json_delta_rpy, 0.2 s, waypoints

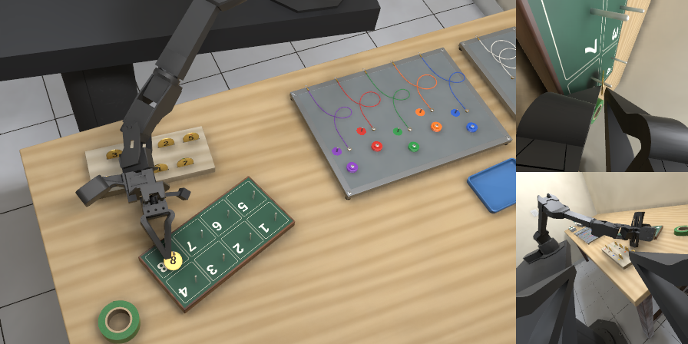R 311 -180 187, 28 94 -20, 95 -30 -10, 66. L 626 84 38, 92 5 -40, 40 5 92, 6. Camera 1064 86 960, -51 16 -84, 23 97 5

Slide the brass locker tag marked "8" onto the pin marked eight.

{"right": {"position": {"x": 0.4, "y": 0.1, "z": 0.1}, "rotation": {"roll": 0.0, "pitch": 0.1, "yaw": -0.1}}, "left": {"position": {"x": 0.1, "y": 0.2, "z": 0.7}, "rotation": {"roll": -0.1, "pitch": -0.1, "yaw": 0.1}, "grip": 0.45}}
